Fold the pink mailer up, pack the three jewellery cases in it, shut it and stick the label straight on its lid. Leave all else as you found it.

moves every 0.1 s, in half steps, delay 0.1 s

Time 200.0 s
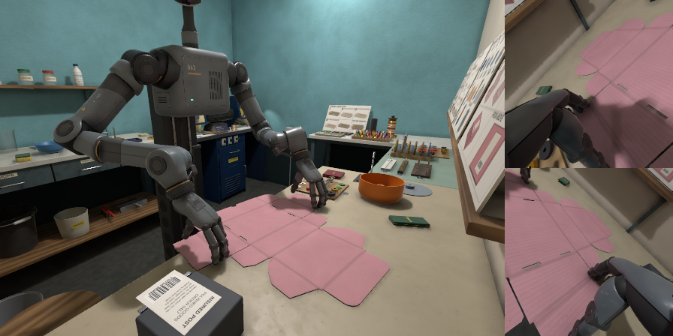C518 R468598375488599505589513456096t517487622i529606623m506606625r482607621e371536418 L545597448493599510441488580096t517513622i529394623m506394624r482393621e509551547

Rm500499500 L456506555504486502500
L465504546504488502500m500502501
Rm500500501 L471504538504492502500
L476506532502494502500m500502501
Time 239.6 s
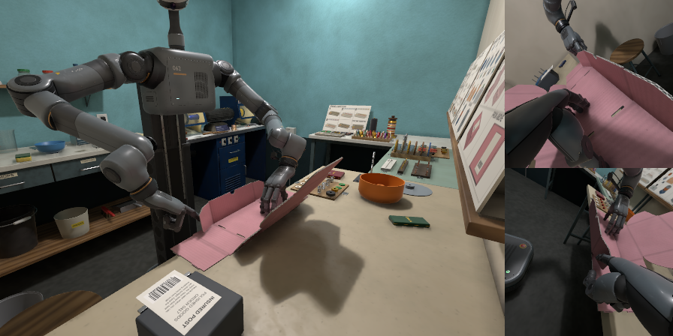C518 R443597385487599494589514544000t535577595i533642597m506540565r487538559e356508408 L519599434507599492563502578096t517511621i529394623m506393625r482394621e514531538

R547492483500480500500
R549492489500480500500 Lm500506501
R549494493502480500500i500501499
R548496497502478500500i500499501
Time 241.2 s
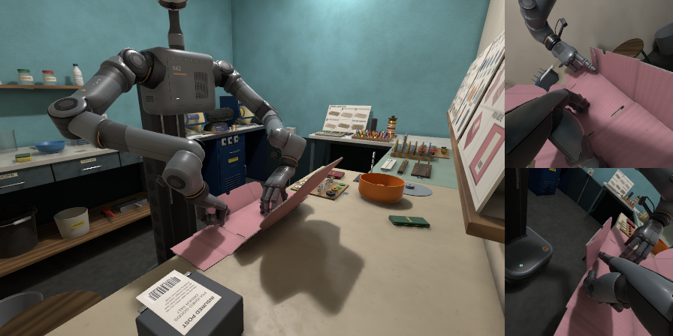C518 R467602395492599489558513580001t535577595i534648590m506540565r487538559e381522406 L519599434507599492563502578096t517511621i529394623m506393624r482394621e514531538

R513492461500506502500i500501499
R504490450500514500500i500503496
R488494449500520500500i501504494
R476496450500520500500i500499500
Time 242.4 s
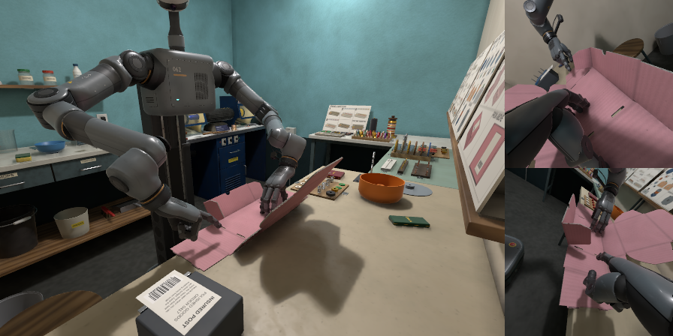C518 R456595371492600496590509542000t535577595i533642596m506540565r487538559e371516404 L519599434507599492563502578096t517511621i529394623m506393624r482394621e515531538

R489488479504532494500
R495494486502520496500
hold
hold
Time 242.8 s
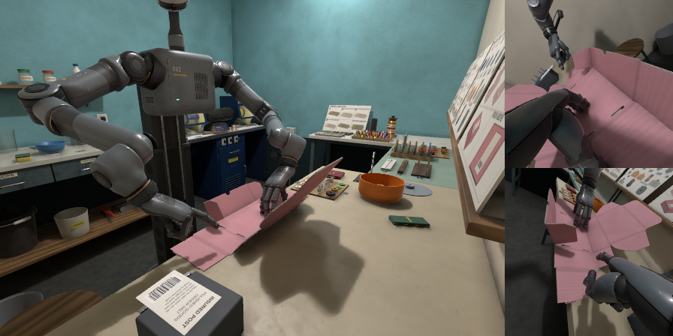C518 R454592369495600499597505525000t535577595i533642596m506540565r487538559e365513406 L519599434507599492563502578096t517511621i529394623m506393624r482394621e515531538

R504504498500500502500
hold
hold
Lm500506503
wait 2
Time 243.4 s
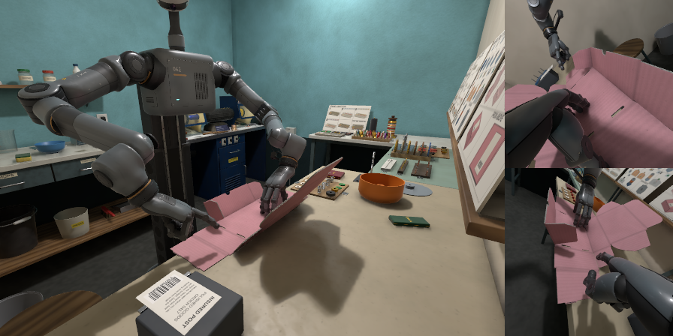C518 R454592369495600499597505525000t535577595i533642596m506540565r487538559e365513406 L519599434507599492563502578096t517511621i529394623m506393624r482394621e515531538

hold
R528500478500504500500
R553498460500508500500 Lm500506502
R563498454502508500500
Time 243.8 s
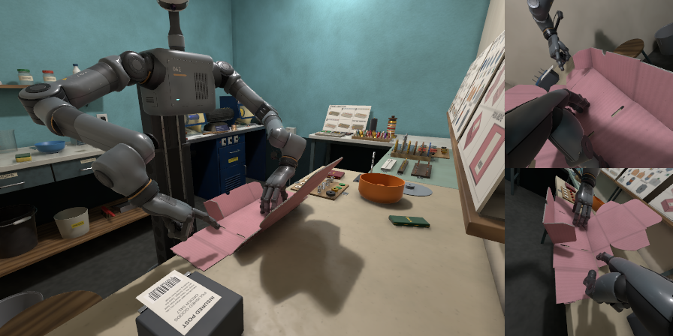C518 R456592367495600499597505523000t535577595i533642596m506540565r487538559e367514405 L519599434507599492563502578096t517511621i529394623m506393625r482394621e515531538

R563498454500508500500
R561496454500510500500
R557500460500508500500 Lm500506501
R542520479498498502500
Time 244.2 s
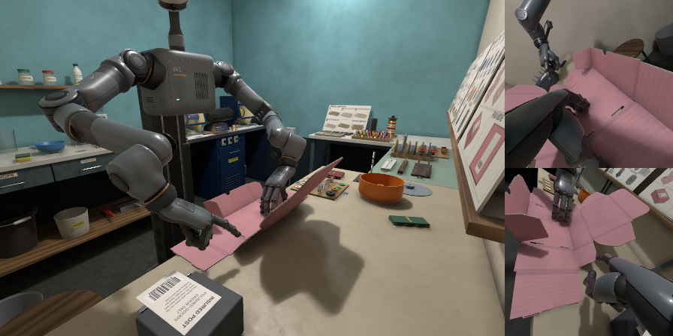C518 R469591358495600500598505517000t535577595i533642596m506540565r487538559e381518403 L519599434506599492563502578096t517511621i529394623m506393625r482394621e515531538

R524540500498486504500
R515550509498480504500
R515548509498480502500
R507538509498480504500
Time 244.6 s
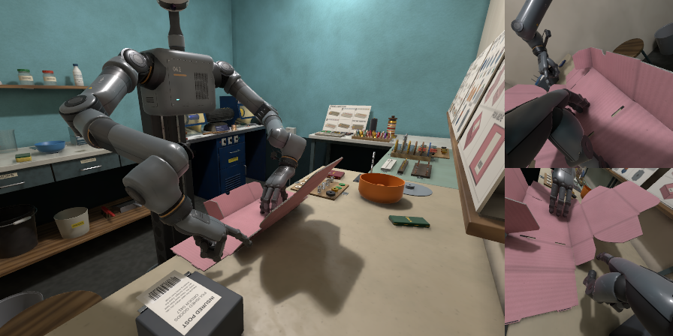C518 R475597356493600499597507524000t535577595i533642596m506540565r487538559e393521403 L519599434507599492563502578096t517511621i529394623m506393624r482394621e515531538

R497524508498478506500i500499502
R485500509497476508500i500497505
R483478513497476508500i499496505
R487468517498476506500
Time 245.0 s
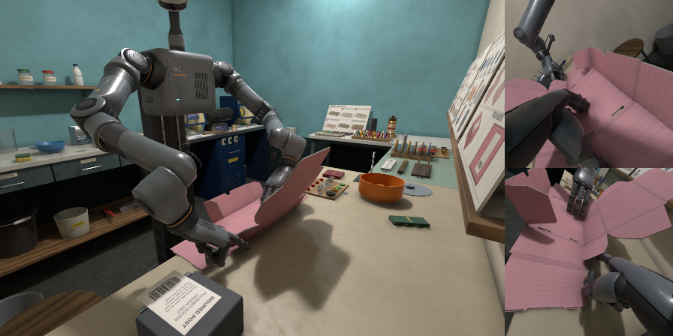C518 R474601359490599496591511540000t535577595i533642597m506540565r487538559e397522404 L519599434507599492563502578096t517511621i529394623m506393624r482394621e515531538

R496470526498478504500i500500499
R506476532500482502500i501505494e482486493
R513484537502486500500i501508490e486488495
R515488541502496500500i501509488
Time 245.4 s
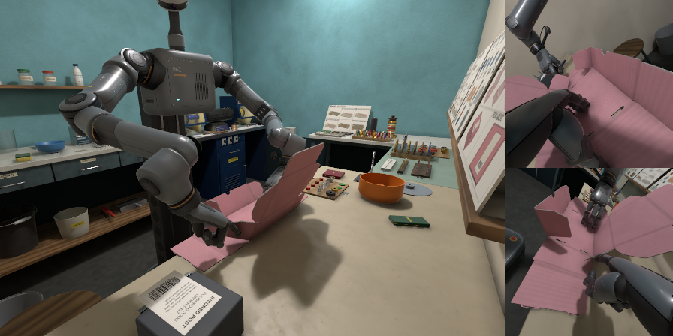C518 R472594365488599492583514554000t535577595i533639600m506540565r487538559e392519402 L519599434507599492563502578096t517511621i529394623m506393624r482394621e515531538

R513494541502506500500i501509488
R515504541502510500500i501504494 Lm500506503
R515512539502512500500i500498503
R519520537500514500500
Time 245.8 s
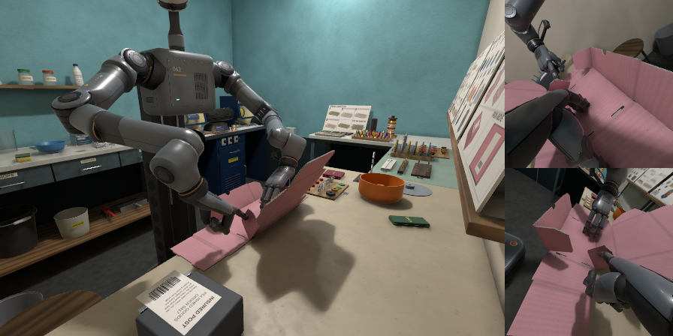C518 R475593374488599493584514552001t535577595i534648588m506540565r487538559e388519402 L519599434507599492563502578096t517511621i529394623m506393624r482394621e515531538

R522528532500514500500i499497506
R524532524502512500500i499496506
R525534518502510500500i499496506
R527530508500506500500i499493508
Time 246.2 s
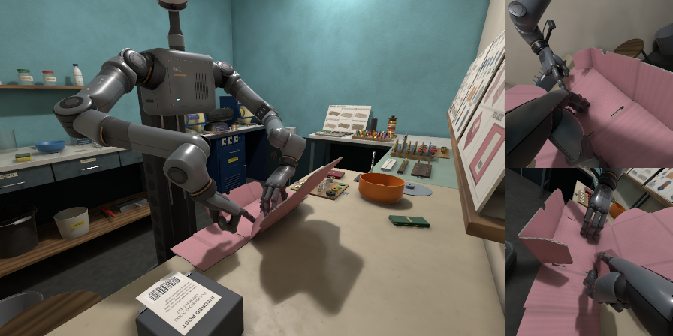C518 R479597382488599494589514544000t535577595i534644595m506540565r487538559e387522404 L519599434506599492563502578096t517511621i529394623m506393625r482394621e515531538

R528524498i499495505
R518516495i500502498
R506508496i501504495 Lt501496501m500506501
R486496497
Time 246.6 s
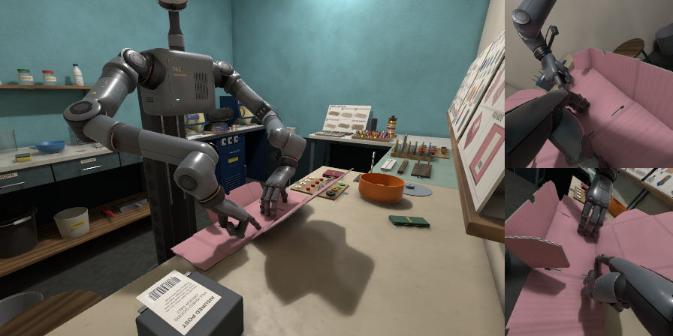C518 R483601383488599495590513541000t535577595i533639601m506540565r487538559e391525405 L520599434507599492563502578096t518511621i529394623m506393625r482394621e515531538

R470482496500498502500i501504495 Lm500505501
R465480485500492502500 Lt500496501
R466484473500486502500
R470490466500484500500i501504494
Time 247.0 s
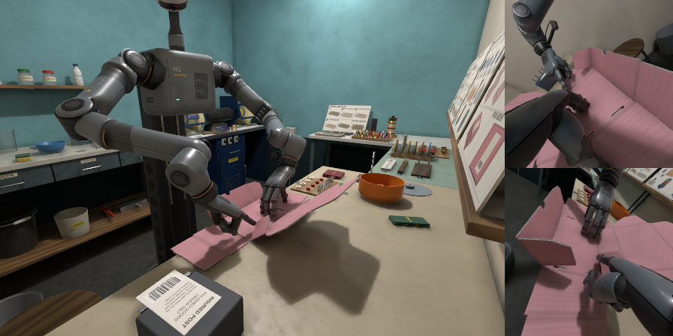C518 R478598382488599494589514544000t535577595i534644595m506540565r487538559e386522404 L519599434507599492563502578096t518511621i529394623m506393624r482394621e515531538

R475498462500484500500i500501499
R475508460500484502500i500499501
R475516462502486500500
R474516468504498496500i500498503
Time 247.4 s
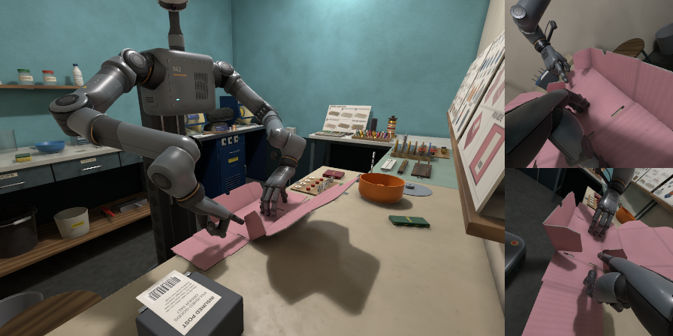C518 R471597375489599492583514555000t535577595i534646592m506540565r487538559e385520403 L519599434507599492563502578096t517512621i529394623m506393624r482394621e515531538

R474514476504512494500i500497503
R477510488505522492500
R486506499507528488500
R488504501507532488500
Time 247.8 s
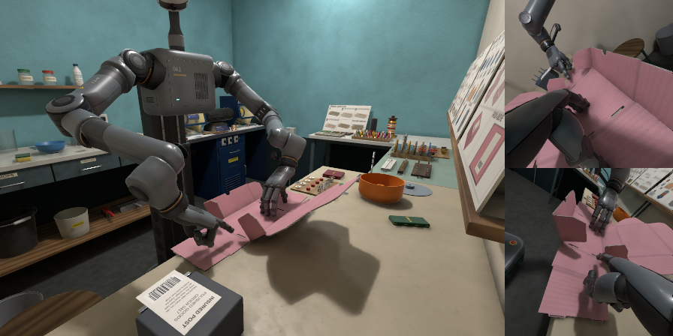C518 R465599370493600496586508550000t535577595i533643596m506540565r487538559e381520404 L519599434507599492563502578096t517511621i529394623m506393624r482394621e515531538

R490502501507530490500
R496502500504518494500e476492504 Lm500504502
R500504498
Lt500496501
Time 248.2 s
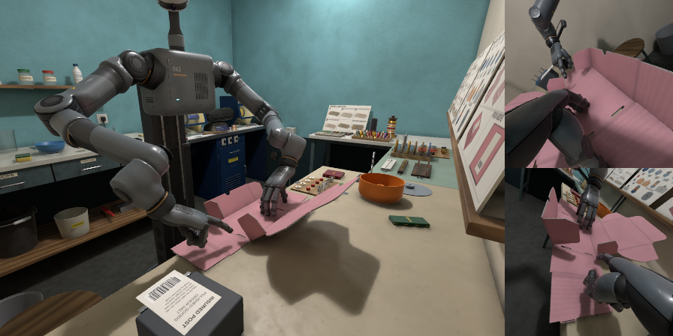C518 R463599371500600500595500532000t535577595i533642596m506540565r487538559e373520406 L519599434507599492563502578096t517511621i529394623m506393624r482394621e515531538

hold
hold
hold
hold
Lm500504502
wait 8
Lt499496501
hold
hold
hold
hold
R523510490500502496500
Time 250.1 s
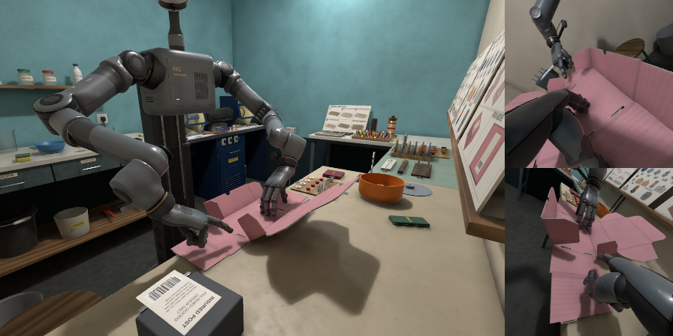C518 R463599372500600500595500532000t535577595i533642596m506540565r487538559e373520406 L519599434506599492562502578096t517511622i529394623m506393625r482394621e515531538

R543514481502504494500 Lm500503502
R552516478503504492500
R552516476503504492500
R550516476503504492500
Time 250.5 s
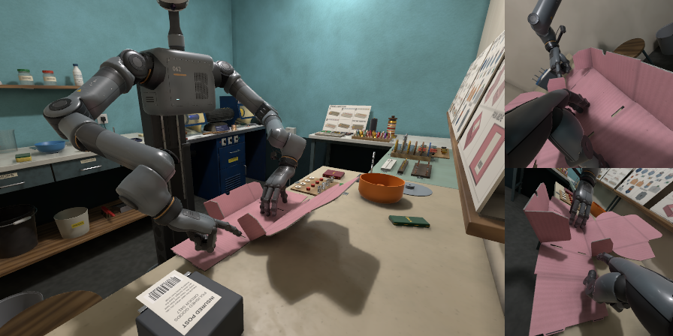C518 R470601369504600502595495530000t535577595i533642596m506540565r487538559e380523406 L519599434506599492562502578096t517511622i529394623m506393625r482394621e515531538

R550516478503504492500 Lt500497500
R550516478503504492500
R550514480501502492500
R547512487500494494500 Lt500496501m500504501
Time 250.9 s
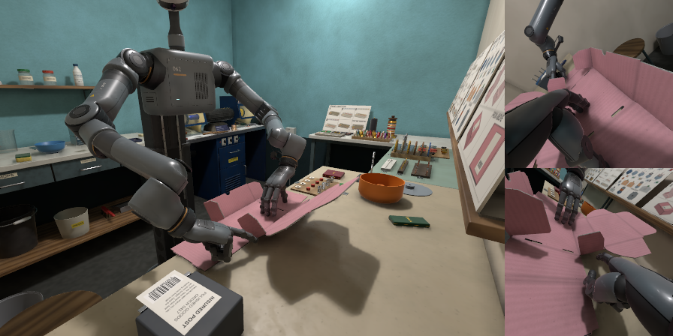C518 R481604364511599504596489527000t535577595i533642596m506540565r487538559e393527407 L519599434507599492562502578096t517511621i529394623m506393625r482394621e515531538

R544508495500486498500
R542504501500480500500
R536504507500478500500
R513506515503486492500
